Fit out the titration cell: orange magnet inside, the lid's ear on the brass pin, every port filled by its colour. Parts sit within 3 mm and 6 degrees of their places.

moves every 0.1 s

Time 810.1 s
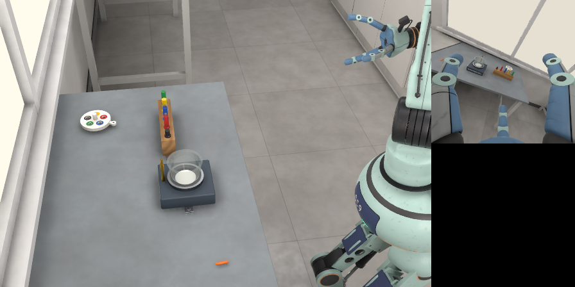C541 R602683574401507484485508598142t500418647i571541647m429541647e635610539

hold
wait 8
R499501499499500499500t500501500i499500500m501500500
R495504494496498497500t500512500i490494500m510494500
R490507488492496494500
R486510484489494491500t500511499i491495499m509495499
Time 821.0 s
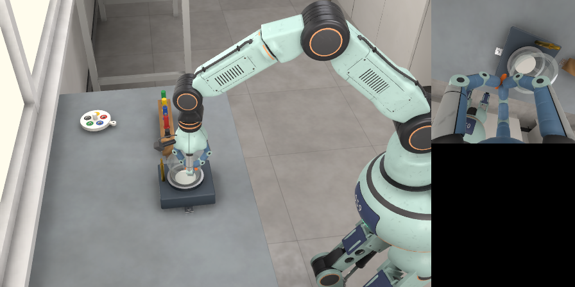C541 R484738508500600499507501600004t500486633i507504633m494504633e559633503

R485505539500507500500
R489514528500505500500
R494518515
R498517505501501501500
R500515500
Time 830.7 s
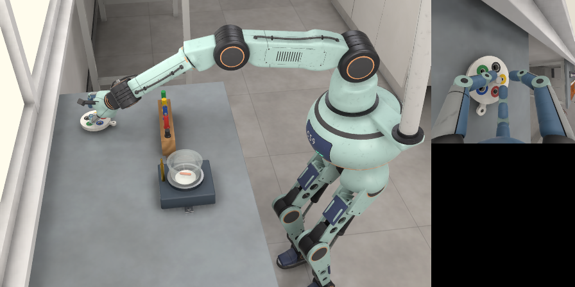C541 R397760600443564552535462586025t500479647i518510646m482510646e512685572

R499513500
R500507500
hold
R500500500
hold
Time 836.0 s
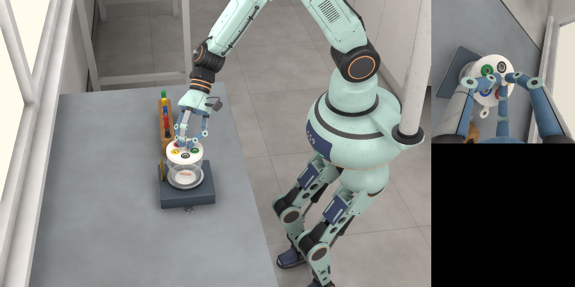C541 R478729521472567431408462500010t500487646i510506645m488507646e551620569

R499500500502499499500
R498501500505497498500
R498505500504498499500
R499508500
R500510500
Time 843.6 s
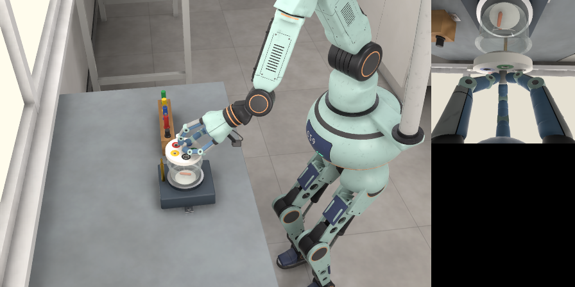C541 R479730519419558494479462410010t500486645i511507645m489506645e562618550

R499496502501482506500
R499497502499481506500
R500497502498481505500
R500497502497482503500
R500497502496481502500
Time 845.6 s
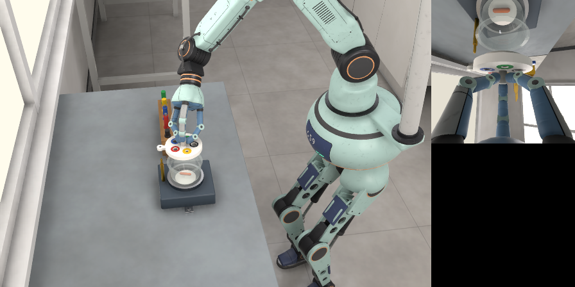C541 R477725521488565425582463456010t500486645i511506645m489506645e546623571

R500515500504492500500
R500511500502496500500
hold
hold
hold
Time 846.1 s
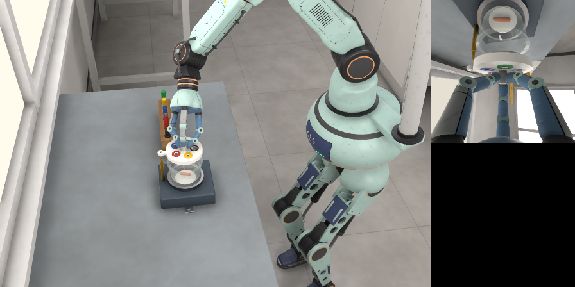C541 R478729521492567426584464459010t500486645i511506645m489506645e543626571

hold
R500503500
R500506500499500500500
R500507501498499500500
R500507501
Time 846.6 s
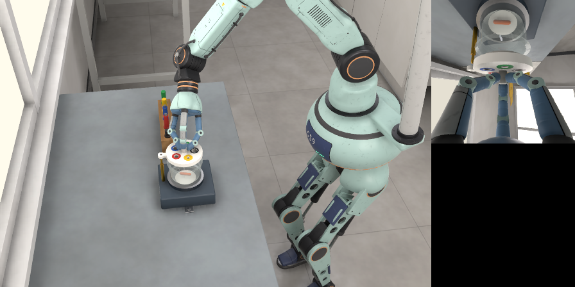C541 R477732521493566425584464460010t500486645i511506645m489506645e542627571

R500508501t500521487i475483480
R501509500
R501508500
R500507500
R500508500
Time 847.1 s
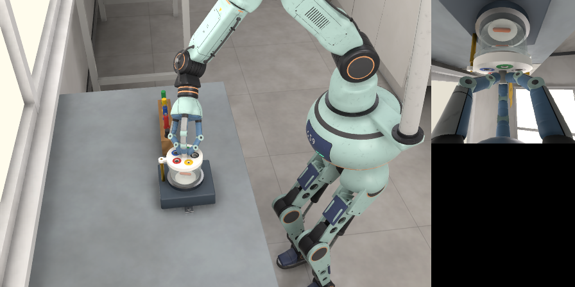C541 R478736521493566425584464460010t500486645i512506645m489506645e539630571

R500507500
R500504500
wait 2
Rt500511495i487491492m513492493
R500499500t500499500i499500500m501500500
R500498500t500498500i502501500m498501500
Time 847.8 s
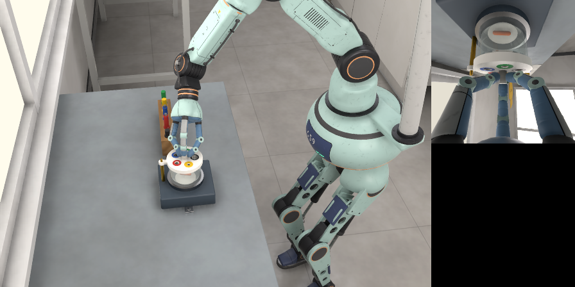C541 R477738521493566425584464460013t500484646i513507646m488507646e538631571

R500496500t500496500i503502500m497502500
R500489500m497502499
R500483502500501500500
R498481511500504500500i503502500m497502500
R495482522499508500500t500499500m497502501
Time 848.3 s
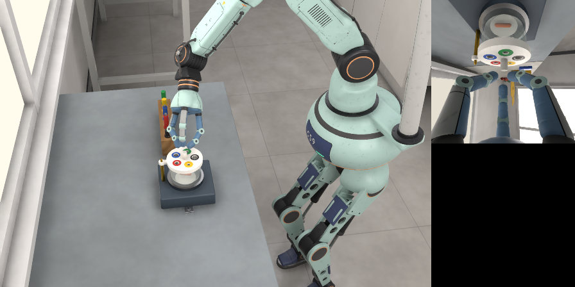C541 R477731523491566425583464458020t500481646i515509646m485509645e542627572

R492491534499513501500t500498500
R490500542499516501500m498501501
R489503547499518501500t500499501i501501501
R490504546499517501500t500499501
R490505547499518501500
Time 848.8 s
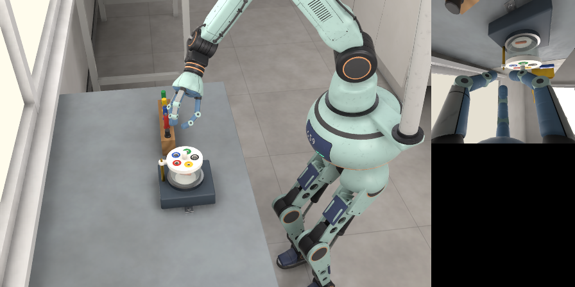C541 R472730546469564429569464437025t500479647i518510647m483510646e545623580

R489505547499518500500
R489504547499518500500
R489504547500518501500
R490505546500518501500
R490504546499518501500
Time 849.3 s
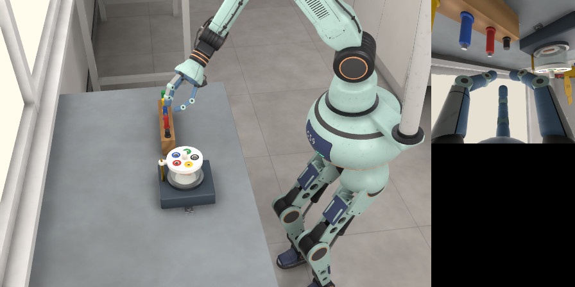C541 R465733575444562444542463417025t500479647i518511647m482510646e546623589

R489504546499518501500
R489504545500518501500
R489504544500518501500
R489505544499518501500
R489507543499517500500
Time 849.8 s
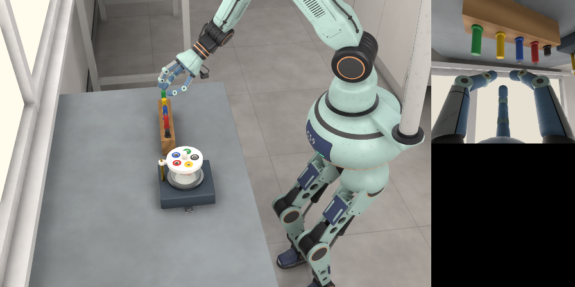C541 R459735600428559464513461409025t500479647i518511647m482510646e545625596

R491510538500515500500
R494515524500509501500
R497517510500504501500
R499511503500502500500
R500504500
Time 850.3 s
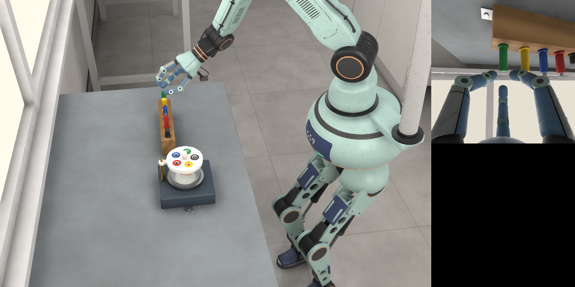C541 R457741610424559473502461408025t500479647i518511647m482510646e541630601

hold
hold
R500506500
R500512500
R499514500
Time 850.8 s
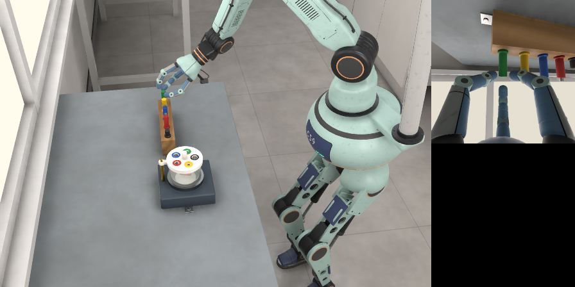C541 R457745609424559473502461408025t500479647i518511647m482510646e540632602

R500512500
R500507500
hold
R500500500
hold
Rt500506500i495497500m504498501
hold
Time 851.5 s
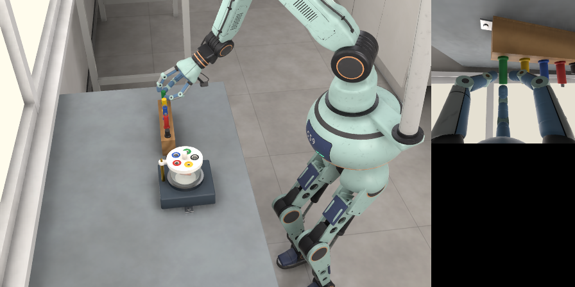C541 R457747609424559473502461408024t500480647i518510647m483510647e538634602

Rt500506500i495497500m504498500
Rt500506500i495497500m505497500
Rt500501499i499499499m505497499
Rt500504498i494496497m505497498
Rt500511494i485491491m514492491
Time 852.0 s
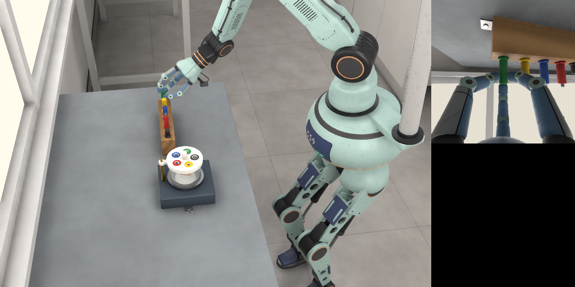C541 R457747609424559473502461408015t500484647i514509647m487507648e538634602

Rt500516492i480488488m517490488
R500499500m517491489
R500489500i482489489m516491490
R500477500t500514493
R500468500
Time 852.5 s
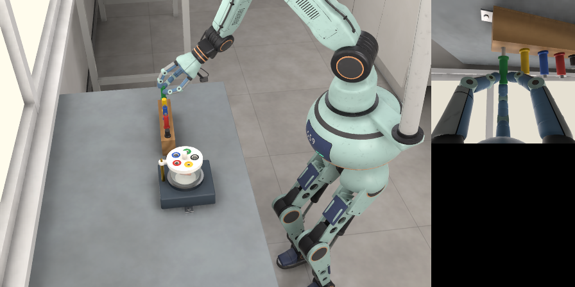C541 R457742610424559473502461408012t500486646i513508647m488507646e541631601

R500464500
R500464500
R501463498
R503465490500499500500
R506468480500497500500
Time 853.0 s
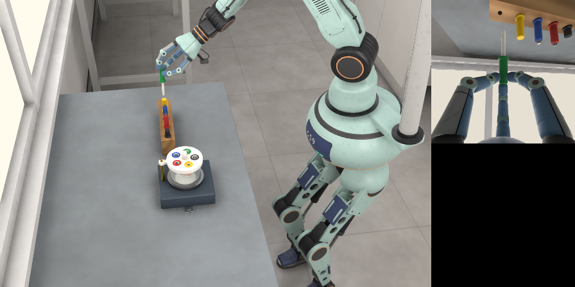C541 R457723608424559473503461408012t500486646i513508647m488507646e552620595

R509473467500495501500
R512479458499494501500
R513481453499493501500i483488489m515492491
R514483453499493501500t500516492i480486487m518490489
R514485452499493501500t500518491i478485485m520489487
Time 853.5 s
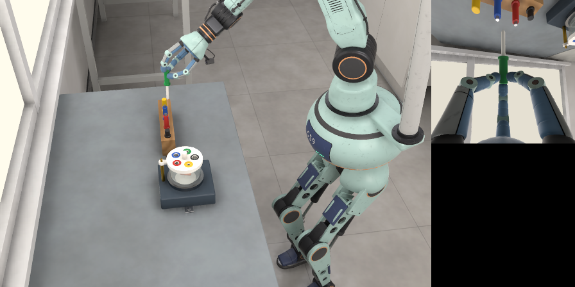C541 R464710583427557464514460409012t500486646i513508647m489507646e564612584

R514487451499493500500t500516491i480486486m518490488
R514490450499492500500t500514493i482488489m516492491
R515493450499492501500i483488489m515492491
R515497450499492501500i481487488m516491490
R515500451499493501500
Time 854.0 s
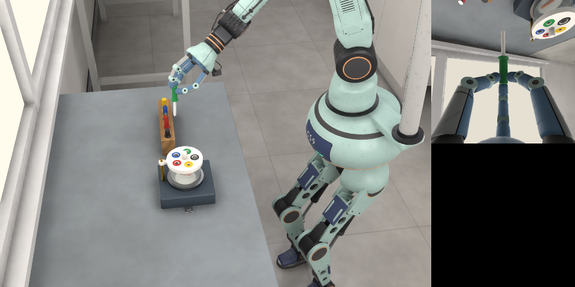C541 R472706555432556453526459413012t500486646i513508647m489507646e573608577

R515503450499493501500t500517491i479486486m518489488
R514505450500492501500
R513507454500493501500i478485484m520489487
R512510458499494500500t500516491i480486486m518490488
R508515473499496500500t500514493i483487489m515492491
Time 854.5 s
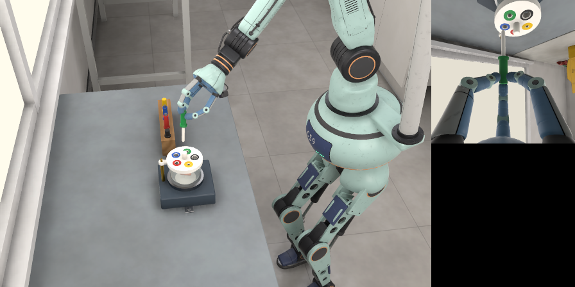C541 R479710530437555445537459416012t500486646i513508647m489507646e573608572

R504517488t500516492i481486487m517490489
R501511496500499500500t500514493i483487489m515492491
R501504499500499500500
hold
R500500501
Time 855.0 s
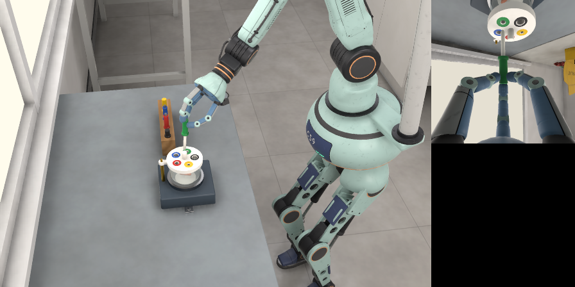C541 R480714528438555444538459417012t500486647i513508647m489507646e570610570

hold
hold
R500501499501500497500
R500502500503500494500
R499505501503500495500
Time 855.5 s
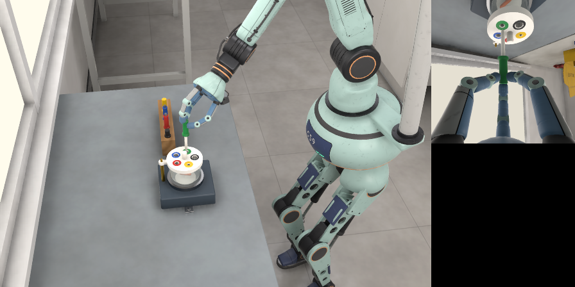C541 R480715529440559446536459416012t500486647i513508647m489507646e570610570

R499508501
R500511500
R500513500
R500516500
R500519500
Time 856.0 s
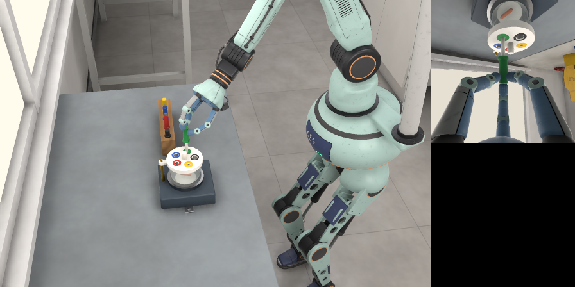C541 R480722529441560446536459416012t500486647i513508647m489507646e565612569

R500520500
R500520500
R500517500
R500514500
R501508500
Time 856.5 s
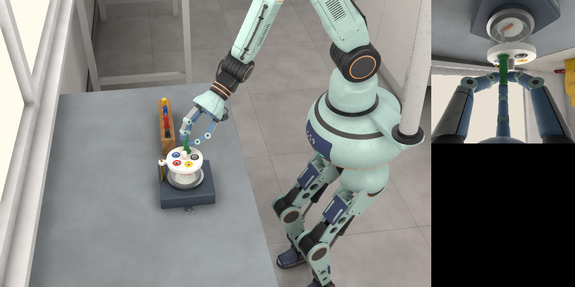C541 R480731529441560446536459416012t500486647i513508647m489507646e557617568

hold
hold
hold
R499499500t501511495i487490492m511493494
Rt500504498i495496497m504498498
R500498500t500499500i501500500m499501500
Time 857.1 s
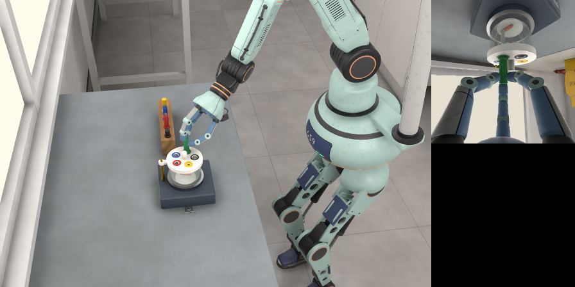C541 R480731529441560446536459416013t500486647i513508647m488507646e556617568

R500496500t500497500i503501500m497502500
R500489501t500495500i504502500m496502500
R499482503500501500500t500494499i504503499m495503500
R497478510500503500500i503502499m496502500
R492479520500505500500t500498500i501501500
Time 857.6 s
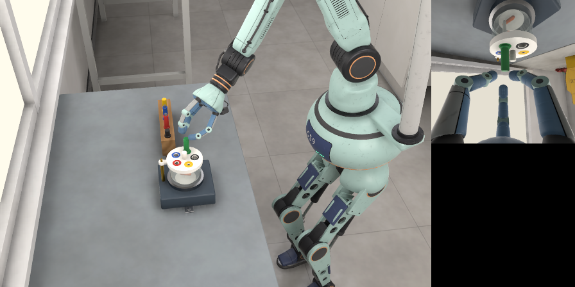C541 R479724531440560447534459415025t500479646i518511647m483510646e562613569

R486484533500509501500
R482492544500512501500
R481501547500513501500
R480508548501513500500
R481517545501512500500
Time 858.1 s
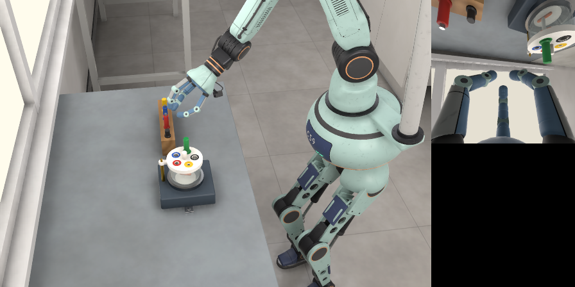C541 R471721551431559459519460410026t500479647i518511647m482511646e563612575

R482524543500512501500
R483529541500512501500
R485530536501511501500
R490531526501508500500
R495529515501504500500
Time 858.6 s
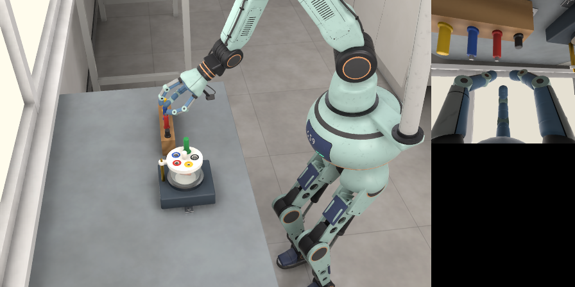C541 R462736574424559474500460408026t500479647i518511647m482511646e547622580

R498524507500502501500
R499519502
R500515500
R500513499
hold
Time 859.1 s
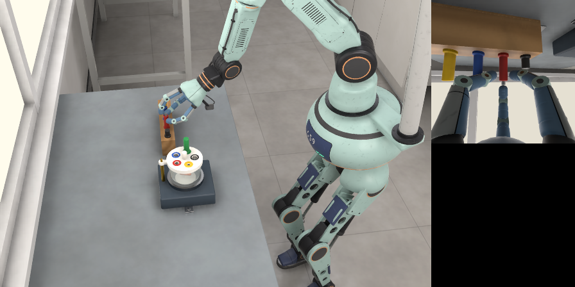C541 R461747576423559476499460408026t500479647i518511647m482511646e539629582

R501503500
hold
hold
Rt500505500i495497500m504498500
hold
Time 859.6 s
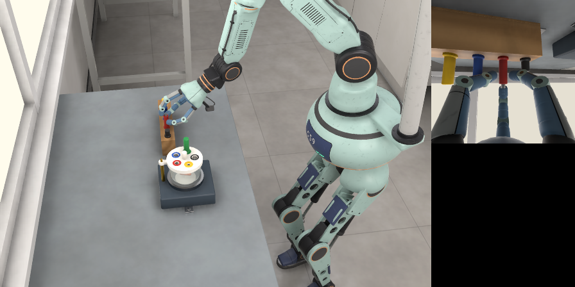C541 R461747576423559476499460408025t500479647i518510647m483510646e539630582

Rt500505500i495497500m504498500
Rt500505500i495497499m504497500
Rt500501500i499499499m504497500
Rt500507497i490494495m508495496
Rt500514492i482489488m517490489
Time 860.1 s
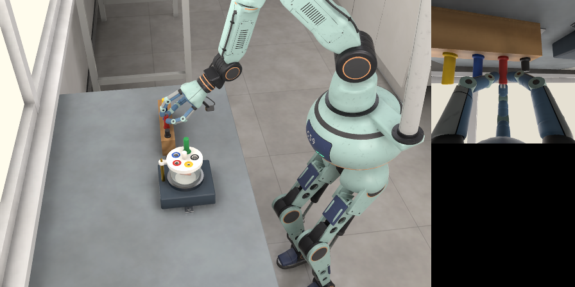C541 R461747576423559476499460408014t500484647i513508647m487507647e539629582

Rt500520489i475485483m522487484
R499498500m521488485
R499487500t500513493i483489489m514492491
R500475500i484489490m513492492
R501466500
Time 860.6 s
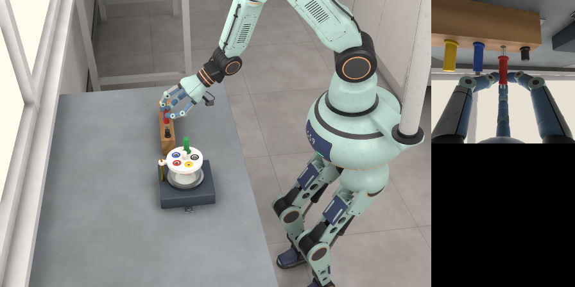C541 R461740576423559476498460408013t500485646i512508646m488507646e543626581

R500463499t500514493i483488489m514492491
R500463496t500516492i481487487m517490489
R501464491500498500500t500518490i478486485m519489487
R504470475501494499500m519489487
R507479460501490498500t500516491i481487487m516491489
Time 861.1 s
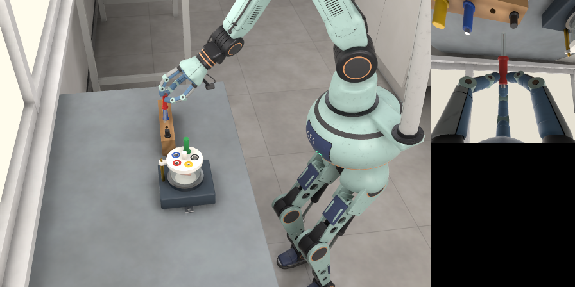C541 R463722568425560472503461408012t500485646i512507646m489507645e558615578

R509484451501488498500t500513493i484489490m512493492
R510486450501488498500t500514493i483488489m513492492
R511486448501487498500t500513493i484488490
R511487447501487498500t500515492i482487488m515491491
R510487448501487498500t500517491i480486486m517490489
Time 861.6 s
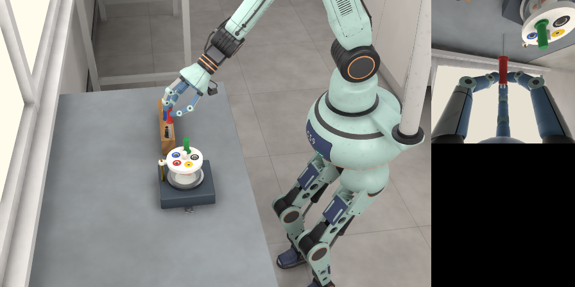C541 R468715542434563459521463410012t500485646i512507646m489507645e567611572

R509487448501487498500t500515492i482487488m515491491
R509489451500487498500t500517491i480486486m517490489
R509492453500488498500t500515492i482487488m515492491
R506503468500492499500t500517491i480485486m517491489
R503513484500496500500t500515492i482486488m515492491
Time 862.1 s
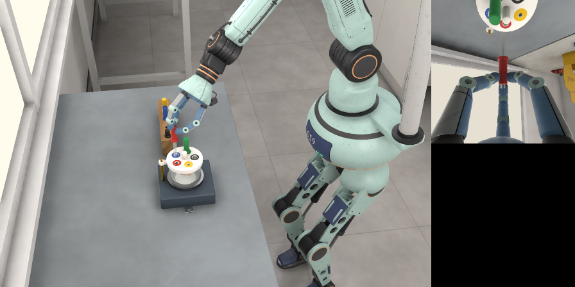C541 R472711517445565448537463415012t500485646i512507646m489507645e568611567

R501511495500498500500t500513493i484487490m512493493
Ri485488490
hold
R500500500
R500501500
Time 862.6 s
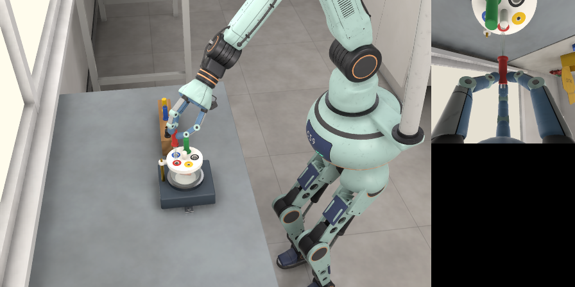C541 R473714516446565447539463416012t500485646i513507646m489507645e566612566

R500504500500500499500
R501508500500500498500
R500510500
R500512501
R500516501
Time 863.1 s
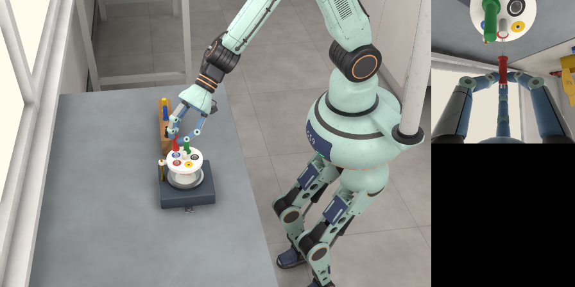C541 R473718516447566447538462416012t500485646i513507646m489507645e563613566

R500520500
R500522500
R500521500
R500519500
R500515500t501514493i485487490m511493494
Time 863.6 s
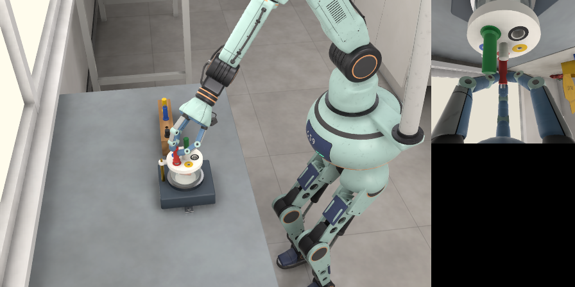C541 R473730516447566447538462416012t500485646i513507646m489507645e555618563

R501509500
hold
hold
hold
R500499500t501511495i488490493m508495496
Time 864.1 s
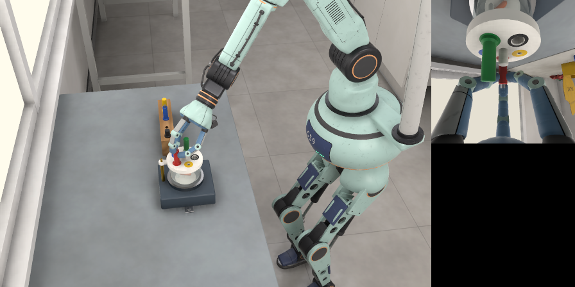C541 R473731516447566447538462416013t500485646i513507646m489507645e554619563

R500498500t500504499i496496498m503498499
R500498500t500499500i501500500m499500500
R500496500t500497500i503502500m497502500
R500490500t500496499i503502499m496502499
R499483502500501500500m497502500
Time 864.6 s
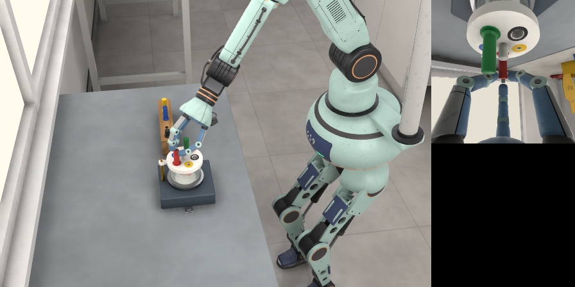C541 R473728516447566447538463416020t500481646i516509646m486508645e556618563

R498478510500502501500i503502500
R496479521500505501500t500499500m498501501
R494485534499508501500m498501501
R492492544499510501500m498501501
R490497550499511502500
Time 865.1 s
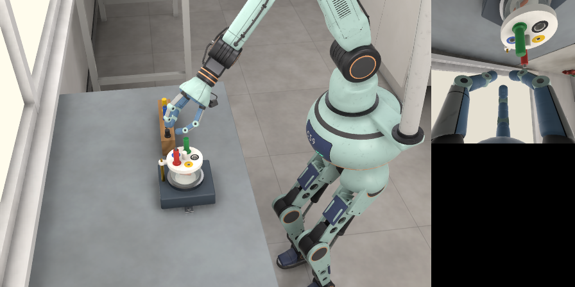C541 R470720533439565453528462412025t500479646i518510646m483510646e562613569

R490499551499512502500
R491503549500512502500m499500500
R491507549500512502500
R490511549499512502500
R491515549499512501500
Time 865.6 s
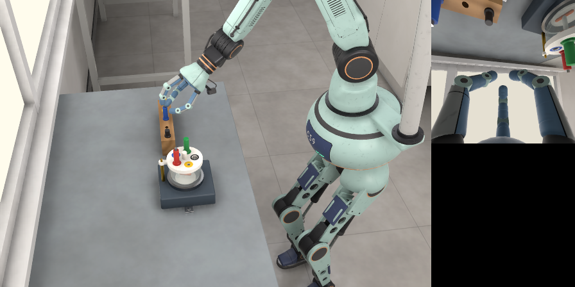C541 R465722558430562465511461409025t500479646i518510646m482510646e560614575

R491519548500512501500
R491521545500511502500
R492523543500510502500
R493525540500510502500
R495526528500507501500
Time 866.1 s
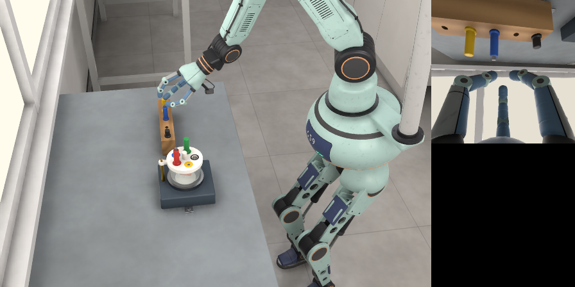C541 R460736584422559480493460408025t500479646i518510646m482510646e549621583

R497526515500504500500
R499522506
R500517502
R500514500
R500512499
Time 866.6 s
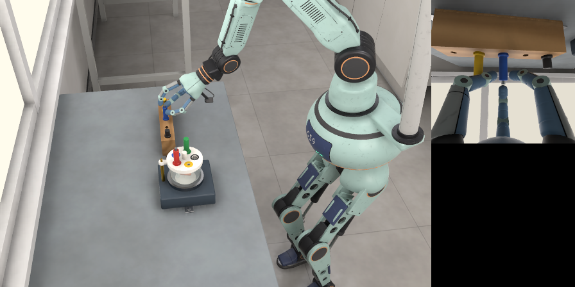C541 R460746587422559481491460409025t500479646i518510646m482510646e540629586

R500507500
hold
hold
hold
Rt500504500i496498500m504498500
R499499499
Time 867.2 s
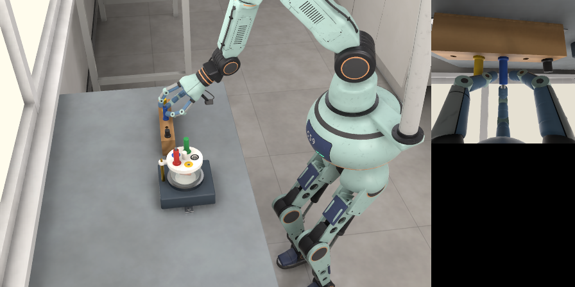C541 R460747587422559482491460409024t500480646i518510647m483510646e539630586

Ri496498500m504498500
Rt500504500i496498500m504498500
Ri496498500m504498500
Rt500499501i499500500m501500500
Rt500506497i491494495m509495495
Rt500513492i482489488m518490488
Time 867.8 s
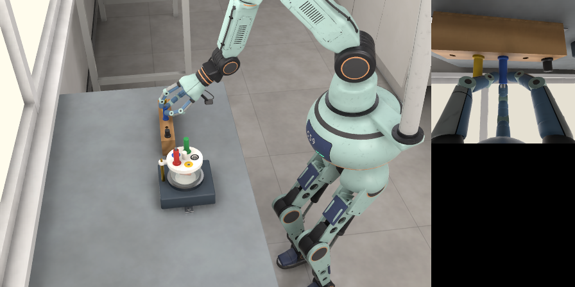C541 R460747587422560482491460409014t500484646i513508646m488507646e539630586

Rt500519489i477486483m523486483
Ri478487484m521488485
R500493500t500512495i485490491m514492492
R501482500m513492492
R501472501
